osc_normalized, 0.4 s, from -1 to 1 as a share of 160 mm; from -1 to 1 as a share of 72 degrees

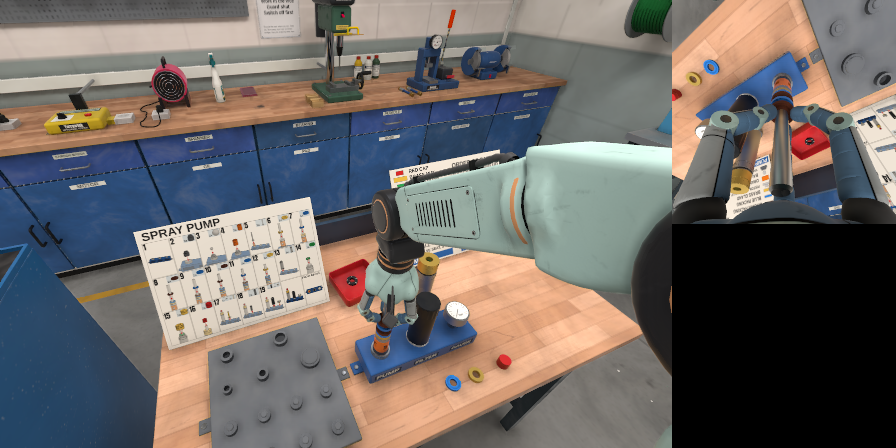R 412 127 165, 1 0 -100, 63 78 1, 17, tips 0 -18 146, 13 10 145, -13 8 145. Base. Camera 62 212 670, 78 2 -62, 3 -100 0

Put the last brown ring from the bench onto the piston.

[0.002, 0.001, -0.062, 0.000, 0.000, 0.000, 0.96, 0.000, 0.000, 0.000, 0.000, 0.000, 0.000, 0.000, 0.000, 0.000, 0.000, 0.000, 0.000]
